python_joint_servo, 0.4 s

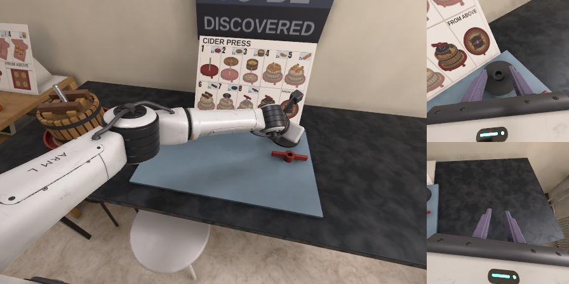R joints 97 98 -87 127 -117 70 51, 458 -473 199, 64 -21 -74, -31 -95 0, 34. L joints 76 -4 -95 54 -134 41 49, 682 -138 40, 65 -36 -67, -49 -87 0, 58. Torso joints 264. Base. Head 12 46. Camera 149 17 494, 68 14 -72, 21 -98 0
right.servo_j([1.692, 1.707, -1.520, 2.225, -2.034, 1.230, 0.890])
right.gripper.move(0.034)
left.servo_j([1.333, -0.071, -1.654, 0.941, -2.331, 0.710, 0.850])
left.gripper.move(0.058)
torso.move(0.264)
base.move(0.000, 0.000, 0.000)
head.move(0.209, 0.802)

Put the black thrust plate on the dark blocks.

left.servo_j([1.328, -0.079, -1.655, 0.923, -2.329, 0.701, 0.843])
left.gripper.move(0.018)
head.move(0.207, 0.802)
